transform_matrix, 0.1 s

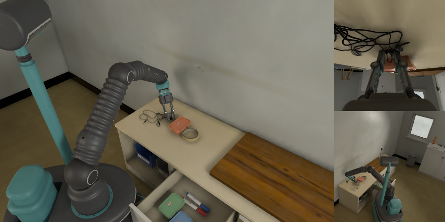R 422 464 420, 18 -55 -82, 95 31 0, 18. Camera 399 -596 1282, 0 79 -61, 100 -4 -4
matrix: -0.252 0.951 0.180 0.422 0.779 0.309 -0.546 0.464 -0.575 0.003 -0.818 0.420; gripper: 0.018

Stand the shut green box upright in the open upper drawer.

gripper: 0.000
